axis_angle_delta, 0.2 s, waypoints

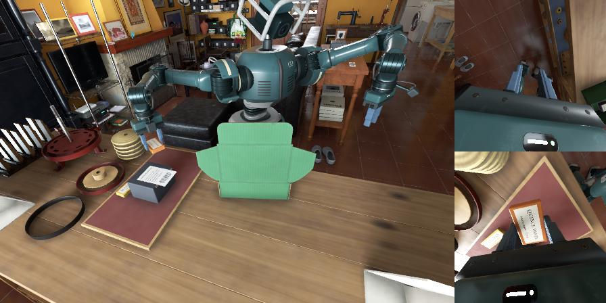R 132 -565 955, 0 0 -100, -30 95 0, 54. L 440 218 1014, -1 0 -100, 26 -97 0, 32. Base. Camera 956 -518 1450, -77 25 -59, 35 93 -6

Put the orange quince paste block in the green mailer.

right position: 0.0 0.0 2.5; gripper: 5.1
left position: 0.0 0.0 0.0
base: 0.0 0.0 0.0
